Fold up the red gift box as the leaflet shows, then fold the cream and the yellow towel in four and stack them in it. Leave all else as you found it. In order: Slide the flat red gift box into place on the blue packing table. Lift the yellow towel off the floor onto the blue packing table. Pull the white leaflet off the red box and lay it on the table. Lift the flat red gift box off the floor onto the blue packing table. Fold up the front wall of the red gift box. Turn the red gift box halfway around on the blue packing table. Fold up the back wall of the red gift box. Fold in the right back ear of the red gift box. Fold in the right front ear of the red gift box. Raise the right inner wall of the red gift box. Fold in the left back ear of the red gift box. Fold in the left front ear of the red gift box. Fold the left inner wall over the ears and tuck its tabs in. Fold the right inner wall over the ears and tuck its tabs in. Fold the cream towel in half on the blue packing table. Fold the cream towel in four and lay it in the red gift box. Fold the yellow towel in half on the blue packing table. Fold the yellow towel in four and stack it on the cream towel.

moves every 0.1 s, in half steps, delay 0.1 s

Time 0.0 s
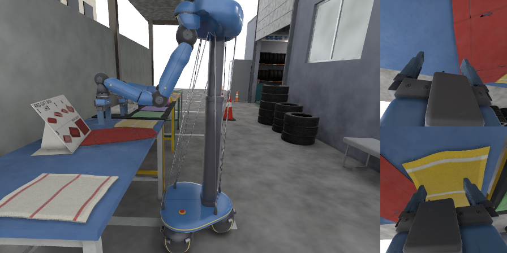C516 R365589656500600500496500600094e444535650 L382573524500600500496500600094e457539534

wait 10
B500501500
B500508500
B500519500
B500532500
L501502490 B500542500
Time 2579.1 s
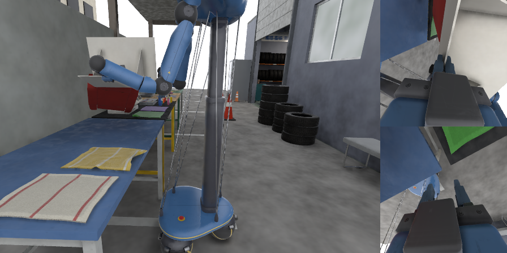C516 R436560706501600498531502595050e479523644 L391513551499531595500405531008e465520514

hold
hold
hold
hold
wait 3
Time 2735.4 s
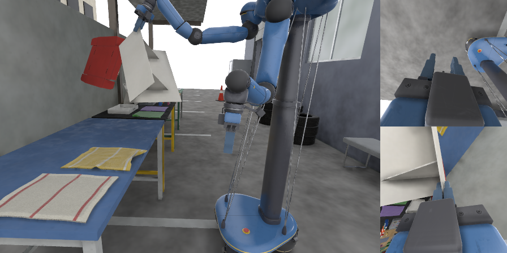C516 R420449562455589491442463428007e506449583 L535566412493599493520509598041e584522481

R506522506502506492500
R505530508501508487500
R505534508501508487500
R508536509503508486500
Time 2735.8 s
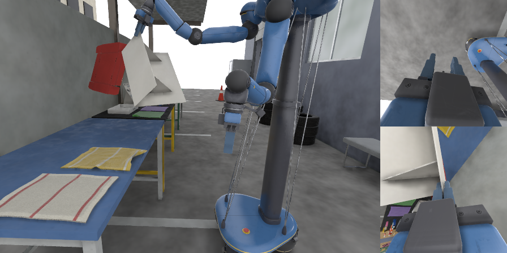C516 R421456563462592494435469431007e506449583 L535566412493599493520509598041e584522481

R508538509503508486500
R508536509503508486500
R508534509503508486500
R509530506501508487500
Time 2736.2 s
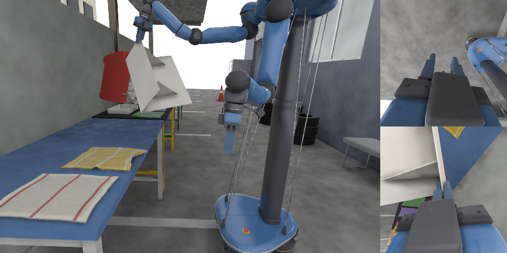C516 R423466565474596498427479435007e505449584 L535566412493599493520509598041e584522481

R508522505502506489500
R505516504502504492500
R504510502501502494500
R504504502
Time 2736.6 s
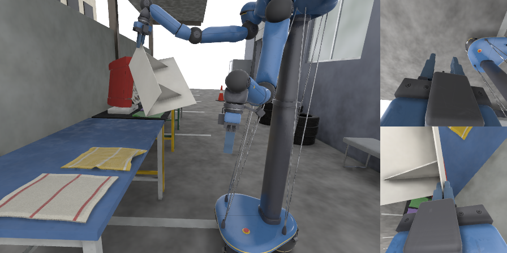C516 R423471566480598499424484437007e505447584 L535566412493599493520509598041e584522481

hold
hold
hold
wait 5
R502498499492546498500
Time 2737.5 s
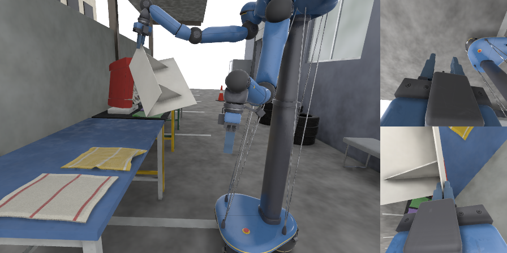C516 R423471566480598499424484437007e505447584 L535566412493599493520509598041e584522481

R502498499482592497500
R503496501478606499500
R502496503481606500500
R503496501482604497500
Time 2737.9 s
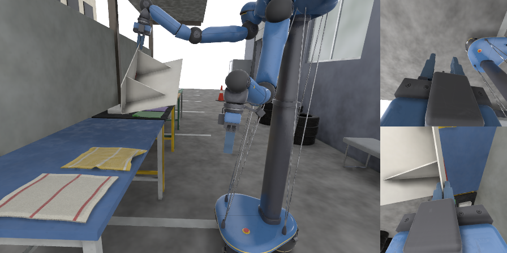C516 R423471566480598499402481511007e505447584 L535566412493599493520509598041e584522481

R502496499480602498500
R502496499480602498500
R503496501478604499500
R503496501478604499500
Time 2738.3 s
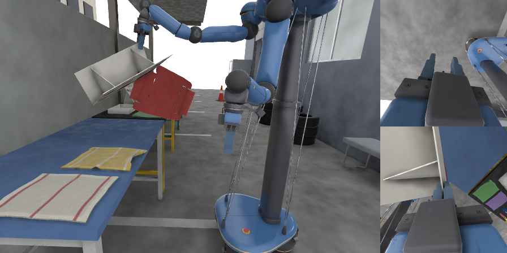C516 R423471566481598500441489580007e505446584 L535566412493599493520509598041e584522481

R503496501481588500500
R503496501496514500500
R502496499510432501500
R502496499517396501500
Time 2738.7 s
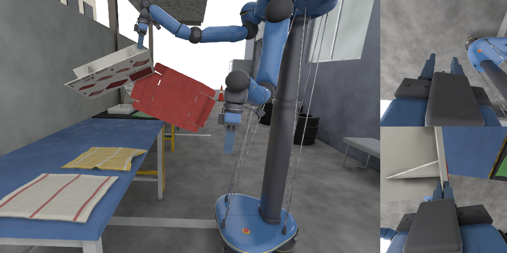C516 R423471566481598500461493592007e505447584 L535566412493599493520509598041e584522481

R503496501520396502500
R501496502520398502500
R500496500518398503500
R502496499518398503500
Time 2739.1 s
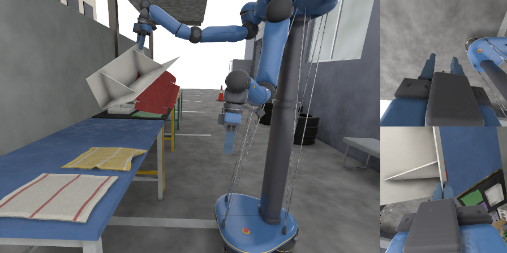C516 R423471566482598500407483532007e505446584 L535566412493599493520509598041e584522481

R503496501518398503500
R502496499520398502500
R502498499520396502500
R502498499520396502500
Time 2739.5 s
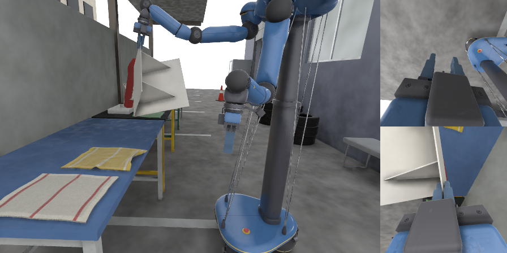C516 R423471566480598499419484444007e505447584 L535566412493599493520509598041e584522481

R503496501516410499500
R503496501502486499500
R503496501487568499500
R503496501480602498500
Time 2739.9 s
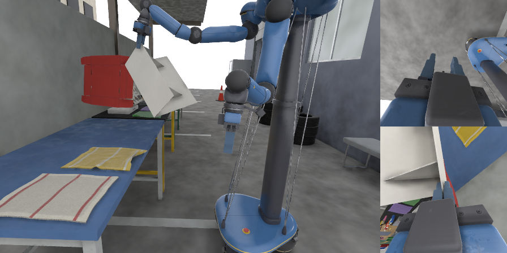C516 R423471566481598498427485434007e505447584 L535566412493599493520509598041e584522481

R501496502483606499500
R503498501483604499500
R502496499480602498500
R503496501480600498500
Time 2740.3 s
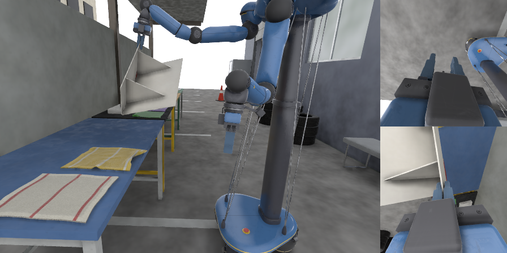C516 R423471566481598499402481511007e505447584 L535566412493599493520509598041e584522481

R503496501480602498500
R503498501480604498500
R503496501480604498500
R503496501480604498500
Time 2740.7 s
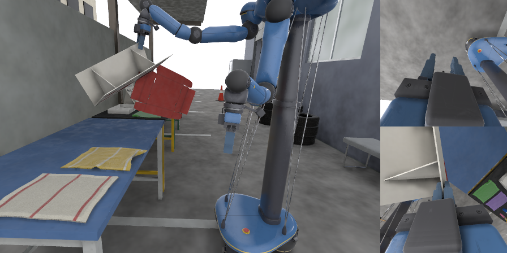C516 R423471566481598500441489580007e505447584 L535566412493599493520509598041e584522481

R502496499481588500500
R502496499496512500500
R503496501510432501500
R503496501517398501500
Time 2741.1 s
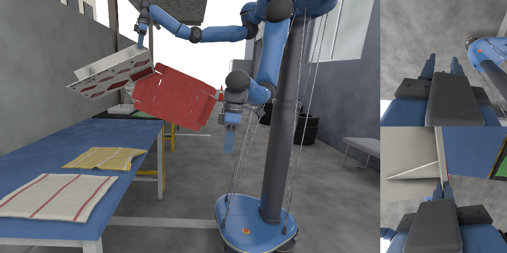C516 R423471566481598500451491587007e505446584 L535566412493599493520509598041e584522481

R501496502518396503500
R500496500518398503500
R502496499518398503500
R502496499520398502500
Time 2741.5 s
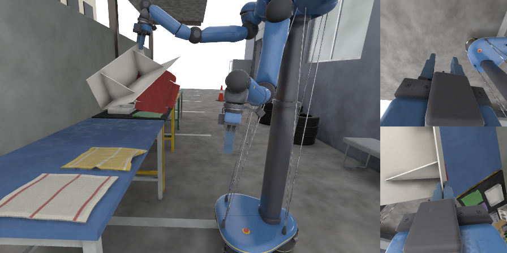C516 R423471566481598499404482523007e505447584 L535566412493599493520509598041e584522481

R502496499520398502500
R502496499520398502500
R503496501520396502500
R503496501520396502500
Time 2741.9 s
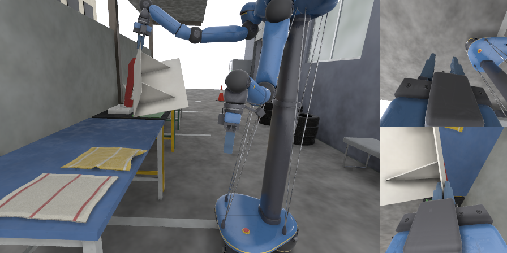C516 R423471566481598500419484444007e505447584 L535566412493599493520509598041e584522481

R503496501516410499500
R503498501502486499500
R503496501487568499500
R502496499481604500500
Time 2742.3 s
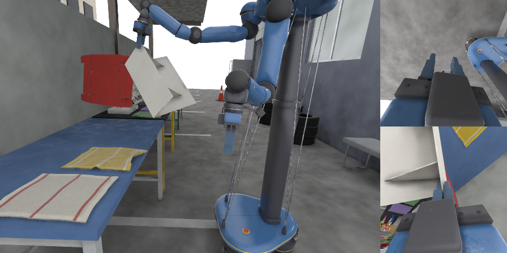C516 R424471566481598499427485434007e505447584 L535566412493599493520509598041e584522481

R501496502483606499500
R503498501482602497500
R502496499480600498500
R503496501481602500500
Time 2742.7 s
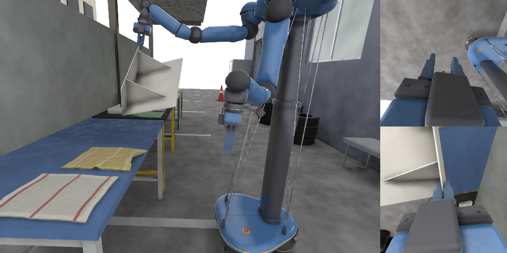C516 R423471566481598499402481510007e505446584 L535566412493599493520509598041e584522481

R503496501481604500500
R503496501480604498500
R503496501477604498500
R503496501477604498500
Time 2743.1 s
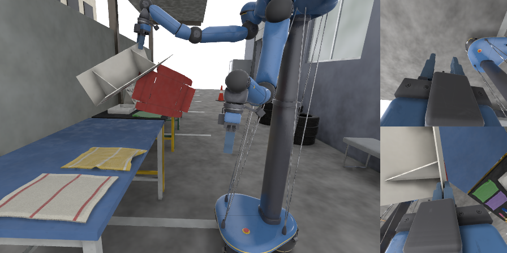C516 R423471566481598500433487573007e505447584 L535566412493599493520509598041e584522481

R502496499481590500500
R502496499496514500500
R502496499510432501500
R503496501517396501500
